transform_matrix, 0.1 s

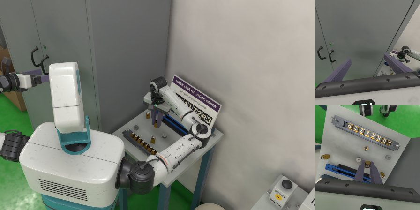R 522 -191 88, 1 0 -100, 29 96 0, 19. L 392 256 404, 85 -39 -37, -26 -90 34, 128. Base. Camera -613 -406 1405, 68 13 -72, 24 -97 5
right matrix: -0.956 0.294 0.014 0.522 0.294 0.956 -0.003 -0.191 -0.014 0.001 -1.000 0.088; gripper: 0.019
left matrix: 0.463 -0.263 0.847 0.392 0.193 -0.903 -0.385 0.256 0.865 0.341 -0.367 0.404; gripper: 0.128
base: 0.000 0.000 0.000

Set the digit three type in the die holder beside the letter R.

right matrix: -0.748 0.664 0.000 0.484 0.664 0.748 -0.004 -0.206 -0.002 -0.003 -1.000 0.088; gripper: 0.000
left matrix: 0.463 -0.261 0.847 0.392 0.193 -0.903 -0.384 0.256 0.865 0.341 -0.367 0.404
